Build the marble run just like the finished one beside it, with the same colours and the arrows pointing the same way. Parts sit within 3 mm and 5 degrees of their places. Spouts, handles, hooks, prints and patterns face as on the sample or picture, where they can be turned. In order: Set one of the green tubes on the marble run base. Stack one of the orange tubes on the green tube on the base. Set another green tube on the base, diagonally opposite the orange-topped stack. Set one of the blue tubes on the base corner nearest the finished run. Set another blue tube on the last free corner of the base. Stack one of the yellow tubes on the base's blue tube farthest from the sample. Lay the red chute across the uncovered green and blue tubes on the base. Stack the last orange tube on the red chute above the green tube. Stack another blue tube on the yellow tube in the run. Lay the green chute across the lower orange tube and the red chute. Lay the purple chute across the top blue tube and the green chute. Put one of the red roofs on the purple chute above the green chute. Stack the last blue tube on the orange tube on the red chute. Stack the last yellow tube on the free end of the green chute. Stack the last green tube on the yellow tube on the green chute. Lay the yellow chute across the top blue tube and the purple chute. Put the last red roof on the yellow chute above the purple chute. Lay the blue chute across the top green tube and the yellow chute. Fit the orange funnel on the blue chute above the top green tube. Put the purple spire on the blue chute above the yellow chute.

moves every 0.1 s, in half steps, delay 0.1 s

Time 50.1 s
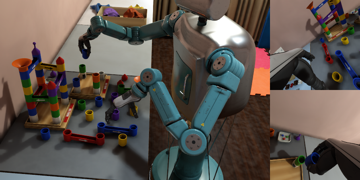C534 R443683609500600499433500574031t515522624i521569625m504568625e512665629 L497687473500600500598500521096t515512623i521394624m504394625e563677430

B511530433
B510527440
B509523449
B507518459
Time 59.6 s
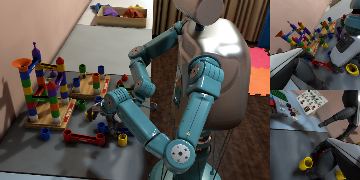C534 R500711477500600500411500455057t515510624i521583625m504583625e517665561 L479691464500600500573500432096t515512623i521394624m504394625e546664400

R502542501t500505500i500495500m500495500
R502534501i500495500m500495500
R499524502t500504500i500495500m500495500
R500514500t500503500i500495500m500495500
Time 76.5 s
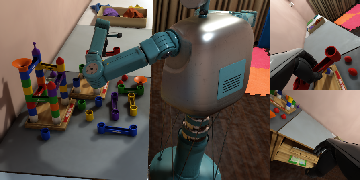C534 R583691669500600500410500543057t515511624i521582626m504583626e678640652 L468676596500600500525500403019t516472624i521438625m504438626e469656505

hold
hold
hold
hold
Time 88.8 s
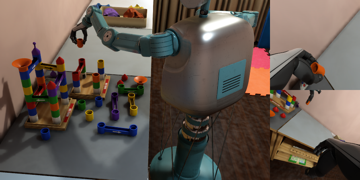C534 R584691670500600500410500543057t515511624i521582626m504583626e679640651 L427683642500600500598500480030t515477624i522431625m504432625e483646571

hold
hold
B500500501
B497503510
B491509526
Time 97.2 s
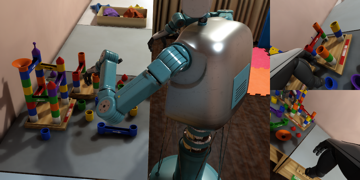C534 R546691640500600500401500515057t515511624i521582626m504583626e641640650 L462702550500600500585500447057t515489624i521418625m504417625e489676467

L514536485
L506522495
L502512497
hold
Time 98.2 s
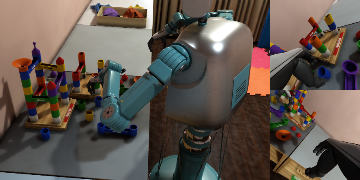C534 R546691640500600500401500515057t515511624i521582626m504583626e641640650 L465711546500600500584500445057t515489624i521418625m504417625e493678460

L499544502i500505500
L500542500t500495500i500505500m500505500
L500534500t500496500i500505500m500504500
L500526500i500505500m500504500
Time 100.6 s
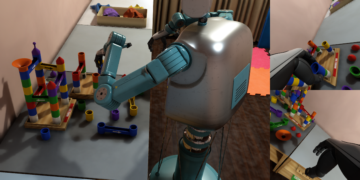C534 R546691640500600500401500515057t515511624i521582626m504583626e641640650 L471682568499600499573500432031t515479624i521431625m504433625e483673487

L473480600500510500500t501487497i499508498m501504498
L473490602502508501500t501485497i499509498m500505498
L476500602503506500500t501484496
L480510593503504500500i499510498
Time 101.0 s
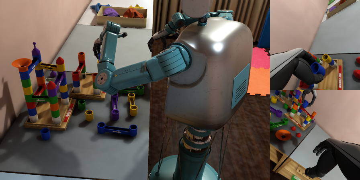C534 R546691640500600500401500515057t515511624i521582626m504583626e641640650 L466678589500600499568499427031t515478624i521431625m504433625e482666506

L484516578502504501500
L488520556502504501500
L492522534
L494520518
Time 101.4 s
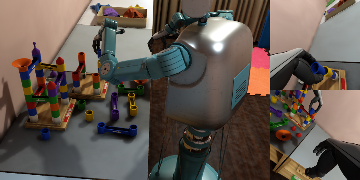C534 R546691640500600500401500515057t515511624i521582626m504583626e641640650 L463681604500600499566499425031t515478624i521431626m504433625e485662519

L497512508502500501500t500490498i500507498m500504499
L499506502
hold
hold
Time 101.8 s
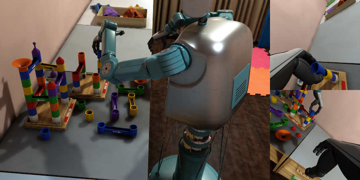C534 R546691640500600500401500515057t515511624i521582626m504583626e641640650 L462683605500600499566500425031t515478624i521431625m504433625e486662520

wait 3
L498502499504500498500
L496506499508500493500
L497512500
L500516500502500497500
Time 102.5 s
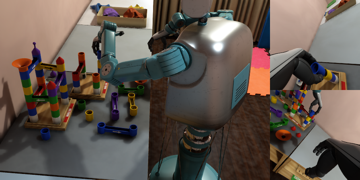C534 R546691640500600500401500515057t515511624i521582626m504583626e641640650 L462684605502600502566501425031t515478624i521431625m504433625e486663519

L500518500
L500516500
L500512500
hold
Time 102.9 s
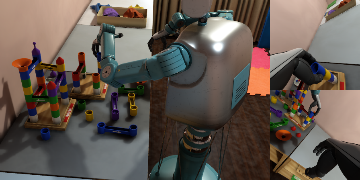C534 R546691640500600500401500515057t515511624i521582626m504583626e641640650 L462687605503600503566501425031t515478624i521431625m504433625e487665518

Lt500488498i500508498
Lt501486497i500509498m501505498
Lt501484497i500510498
L500506500t502476493i499515495m501508497
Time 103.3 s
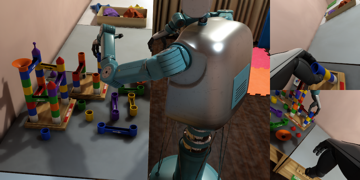C534 R546691640500600500401500515057t515511624i521582626m504583626e641640650 L462688605503600504566501425031t515478624i521431625m504433625e487665518

L500510500t503468489i499520493m500510496
L501516498t503467489i499521493m500511496
L502522497t503467489
L502524497i499521493
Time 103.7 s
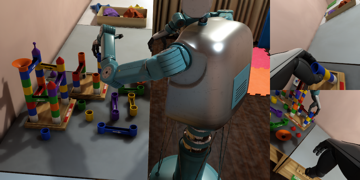C534 R546691640500600500401500515057t515511624i521582626m504583626e641640650 L462689605503600504566501425029t515477624i521432625m504434625e487666517

L501526496498500499500
L501526496
hold
hold
L500514497t501483496i499511497m500506498e497498498
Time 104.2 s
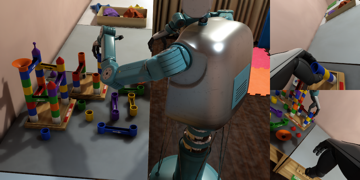C534 R546691640500600500401500515057t515511624i521582626m504583626e641640650 L462689605503600505566502425029t515477624i522432625m504434625e487667517

L500502500t500501500i500501500m500501500e494492501
L500502500i500499500m500499500
L500502500t500501500i500498500m500498500
Lt500501500i500498500m500498500
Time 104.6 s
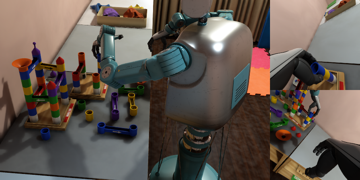C534 R546691640500600500401500515057t515511624i521582626m504583626e641640650 L462689605503600503566500425033t515480624i522431625m504433625e486665517

Lt500502500i500498500m500497500
Lt500508500i500491500m500490500
L500498500t500507500m500490500
L500480500t500504500
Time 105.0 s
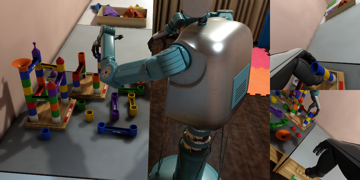C534 R546691640500600500401500515057t515511624i521582626m504583626e641640650 L462689605503600503566500425044t515484624i522424625m504426625e487665517

L501456498
L515440486500502500500
L533436472500506500500
L556458455500516500500i499500500
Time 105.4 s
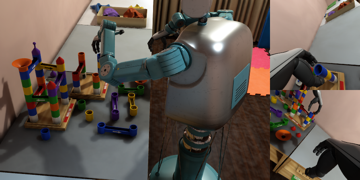C534 R546691640500600500401500515057t515511624i521582626m504583626e641640650 L464680603503600503565500424051t515486624i522420625m504421625e485663518

L576486442497526500500
L584510438497532500500
L583522442497536500500
L579538452497540500500
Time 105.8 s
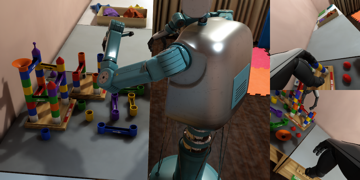C534 R546691640500600500401500515057t515511624i521582626m504583626e641640650 L480677592503600502550501413051t515486624i521420625m504421625e484667510

L576550462497540500500
L569564472499540502500
L563576480499538502500
L560584477499538502500
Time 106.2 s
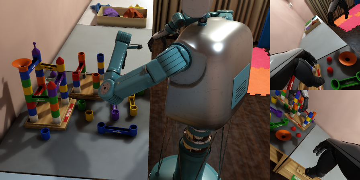C534 R546691640500600500401500515057t515511624i521582626m504583626e641640650 L495689584501600501523500403051t515486624i521420625m504421625e487675499

L556586472500536500500
L545578474500530500500e514522451
L532566477500522500500
L519550484500514500500
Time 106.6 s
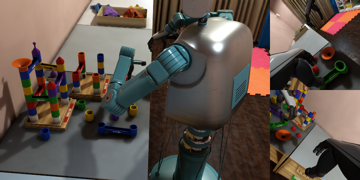C534 R546691640500600500401500515057t515511624i521582626m504583626e641640650 L505705579500600500500500400051t515486624i521420625m504421625e491682489

L509534492500508500500
L502520497
L501510498
hold
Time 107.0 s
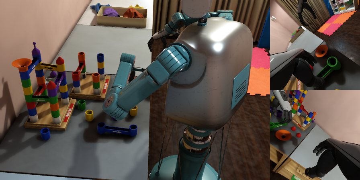C534 R546691640500600500401500515057t515511624i521582626m504583626e641640650 L507712577500600500494500400051t515486624i521420625m504421625e492683485

hold
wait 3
L502512501t500495500i500505500m500504500
L500524503497502500500
L500530500t500495500i500505500m500505500
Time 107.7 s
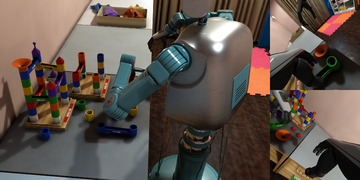C534 R546691640500600500401500515057t515511624i521582626m504583626e641640650 L507714577500600500494500400047t515484624i521423625m504423625e493684485

L500528500t500496500i500504500m500504500
L500528500t500496500i500504500m500504500
L500528500i500504500m500504500
L500524500t500496500i500504500m500504500
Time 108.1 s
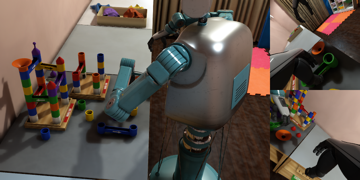C534 R546691640500600500401500515057t515511624i521582626m504583626e641640650 L507720577500600499494499400036t515479624i521428625m504428625e494685484

L500518500t500496500i500504500m500504500
L500512500t500496500i500504500m500504500
L500508500t500496500i500504500m500504500
L500506500t500496500i500504500m500504500
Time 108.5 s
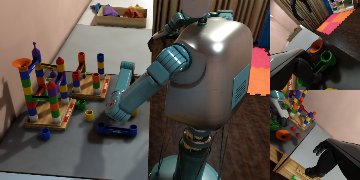C534 R546691640500600500401500515057t515511624i521582626m504583626e641640650 L507723577500600499494499400027t515475624i521433625m504433625e495686483

Lt500496500i500504500m500504500
Lt500496500i500504500m500504500
Lt500499500i501500500m501500500
Lt500496499i500502499
Lt501492498i500504499m500501499
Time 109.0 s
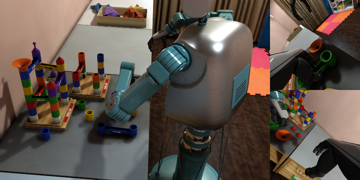C534 R546691640500600500401500515057t515511624i521582626m504583626e641640650 L507724577500600499494499400021t515473625i521436626m504436625e496686483

Lt501491498i500505499m500503499
L500488500i500506499m500504499
L500468500t500491498
L490442500
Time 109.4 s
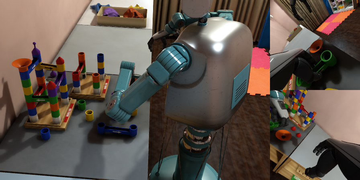C534 R546691640500600500401500515057t515511624i521582626m504583626e641640650 L507722577500600499494499400020t516471624i521436625m504436625e495686483

L476424499
L454422498t501491498
L428432499500502500500
L411440506500504500500
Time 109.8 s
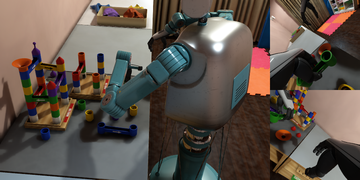C534 R546691640500600500401500515057t515511624i521582626m504583626e641640650 L500707577500600499494499400020t515471624i521436626m504436625e490681485

L406442515500506500500
L410440520500508500500
L413436522500506500500
L413438512
